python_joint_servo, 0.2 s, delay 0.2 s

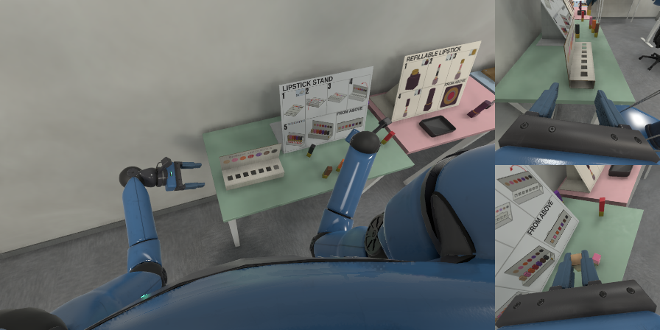R joints 38 4 114 -8 -73 -163, 471 -558 154, 47 -54 -70, -80 -59 -9, 18. L joints 7 9 88 64 -96 83, 504 70 97, 7 -89 -45, -98 1 -17, 69. Torso joints 737. Base. Camera 96 -17 797, 50 -13 -86, -24 -97 0
right.servo_j([0.660, 0.074, 1.990, -0.145, -1.273, -2.841])
right.gripper.move(0.018)
left.servo_j([0.129, 0.154, 1.528, 1.114, -1.668, 1.452])
left.gripper.move(0.069)
torso.move(0.737)
base.move(0.000, 0.000, 0.000)

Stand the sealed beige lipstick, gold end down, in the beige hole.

right.servo_j([0.435, -0.102, 2.180, -0.154, -1.292, -2.849])
right.gripper.move(0.011)
